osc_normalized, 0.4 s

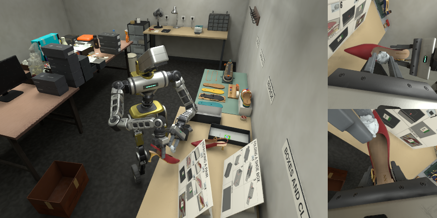R 569 -127 222, 32 -14 -94, 93 26 28, 48. L 538 -33 218, 64 -70 -33, -24 -58 78, 34. Base. Camera 1304 -420 1141, -74 32 -59, 41 91 -1

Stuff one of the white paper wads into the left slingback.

[0.000, 0.000, 0.000, 0.000, 0.000, 0.000, 0.30, 0.108, -0.212, -0.096, 0.026, 0.041, 0.040, 0.41, 0.000, 0.000, 0.000]
